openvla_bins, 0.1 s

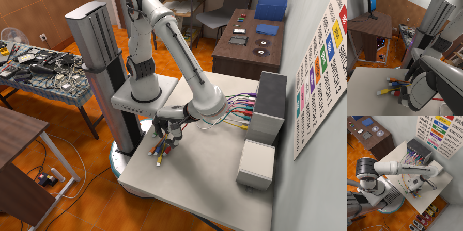R -35 97 799, -15 78 60, -64 -54 55, 8, tips 25 46 155, 25 88 157, 9 62 105, -14 57 94, -31 55 85. Base. Camera 698, -5 -68 -73

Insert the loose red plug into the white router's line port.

132 132 128 133 137 126 14 128 128 128 128 128 128 128 128 128 128 128 128 128 128 128 128 128 128
